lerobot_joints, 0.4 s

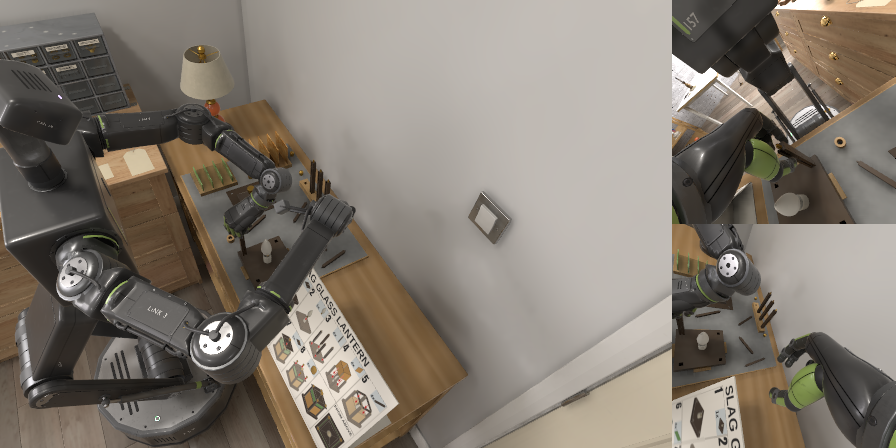R joints 113 59 -102 91 -65 62 159, 523 -261 343, 0 1 -100, 65 76 1, 41, tips 15 19 124, 24 75 126, 6 75 125, -10 41 66, -22 39 59. L joints 82 1 -93 69 117 -103 -111, 375 -26 162, -2 8 -100, 100 -5 -2, 12, tips 16 -28 125, 16 -66 125, 7 -44 70, -10 -40 63, -21 -38 57. Torso joints 432. Base. Camera 192 -756 1130, 36 51 -78, 86 -50 8
{"right_j1.pos": 113.2, "right_j2.pos": 59.4, "right_j3.pos": -102.3, "right_j4.pos": 90.9, "right_j5.pos": -65.3, "right_j6.pos": 62.4, "right_j7.pos": 159.0, "right_grip.pos": 43, "right_thumb_x.pos": 15.0, "right_thumb_y.pos": 18.7, "right_thumb_z.pos": 124.3, "right_index_x.pos": 24.1, "right_index_y.pos": 74.7, "right_index_z.pos": 125.6, "right_middle_x.pos": 6.2, "right_middle_y.pos": 74.8, "right_middle_z.pos": 125.1, "right_ring_x.pos": -9.8, "right_ring_y.pos": 40.7, "right_ring_z.pos": 65.5, "right_little_x.pos": -21.7, "right_little_y.pos": 39.2, "right_little_z.pos": 59.2, "left_j1.pos": 82.2, "left_j2.pos": 1.0, "left_j3.pos": -93.1, "left_j4.pos": 69.1, "left_j5.pos": 117.4, "left_j6.pos": -103.2, "left_j7.pos": -110.5, "left_grip.pos": 13, "left_thumb_x.pos": 15.5, "left_thumb_y.pos": -27.9, "left_thumb_z.pos": 124.7, "left_index_x.pos": 15.6, "left_index_y.pos": -66.2, "left_index_z.pos": 125.5, "left_middle_x.pos": 6.5, "left_middle_y.pos": -43.8, "left_middle_z.pos": 70.1, "left_ring_x.pos": -9.9, "left_ring_y.pos": -40.4, "left_ring_z.pos": 63.1, "left_little_x.pos": -21.1, "left_little_y.pos": -37.9, "left_little_z.pos": 57.0, "t1.pos": 431.9, "forward.pos": 0.0, "left.pos": 0.0, "turn_left.pos": 0.0}

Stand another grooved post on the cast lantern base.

{"right_j1.pos": 113.1, "right_j2.pos": 59.5, "right_j3.pos": -102.4, "right_j4.pos": 91.0, "right_j5.pos": -65.4, "right_j6.pos": 62.2, "right_j7.pos": 159.0, "right_grip.pos": 43, "right_thumb_x.pos": 14.5, "right_thumb_y.pos": 18.9, "right_thumb_z.pos": 124.3, "right_index_x.pos": 24.2, "right_index_y.pos": 75.4, "right_index_z.pos": 125.6, "right_middle_x.pos": 6.1, "right_middle_y.pos": 74.9, "right_middle_z.pos": 125.1, "right_ring_x.pos": -9.8, "right_ring_y.pos": 40.7, "right_ring_z.pos": 65.6, "right_little_x.pos": -21.1, "right_little_y.pos": 39.3, "right_little_z.pos": 58.4, "left_j1.pos": 82.7, "left_j2.pos": 1.0, "left_j3.pos": -93.0, "left_j4.pos": 69.1, "left_j5.pos": 117.8, "left_j6.pos": -103.4, "left_j7.pos": -110.4, "left_grip.pos": 14, "left_thumb_x.pos": 14.7, "left_thumb_y.pos": -26.9, "left_thumb_z.pos": 124.7, "left_index_x.pos": 15.5, "left_index_y.pos": -66.4, "left_index_z.pos": 125.5, "left_middle_x.pos": 6.6, "left_middle_y.pos": -44.1, "left_middle_z.pos": 73.4, "left_ring_x.pos": -9.8, "left_ring_y.pos": -40.3, "left_ring_z.pos": 66.1, "left_little_x.pos": -21.3, "left_little_y.pos": -38.9, "left_little_z.pos": 58.6, "t1.pos": 433.3, "forward.pos": 0.0, "left.pos": 0.0, "turn_left.pos": 0.0}
